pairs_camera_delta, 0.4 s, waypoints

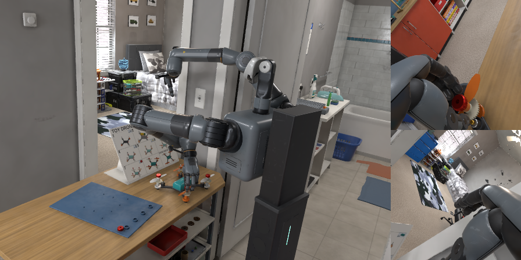R -138 -228 1747, 3 73 68, -26 -65 71, 96, tips 17 -13 122, 29 106 123, 6 107 125, -18 107 121. L -38 264 1519, -10 94 34, -29 -35 89, 34, tips 16 -22 123, 26 -72 125, 6 -72 124, -13 -40 67. Base. Camera 828, 8 -94 -32

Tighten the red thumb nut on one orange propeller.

R: position x=+0 y=+0 z=-1 rotation rx=+0.0 ry=+0.0 rz=+0.0 thumb thumb_x=+0 thumb_y=+0 thumb_z=+0 index index_x=+0 index_y=+0 index_z=+0 middle middle_x=+0 middle_y=+0 middle_z=+0 ring ring_x=+0 ring_y=+0 ring_z=+0 | L: position x=+0 y=+0 z=-1 rotation rx=+5.3 ry=-45.5 rz=-16.3 grip=+1 thumb thumb_x=+0 thumb_y=+0 thumb_z=+0 index index_x=+0 index_y=+0 index_z=+0 middle middle_x=+0 middle_y=+0 middle_z=+0 ring ring_x=+0 ring_y=+0 ring_z=+0 | base forward=+0 left=+0 turn_left=+0.0
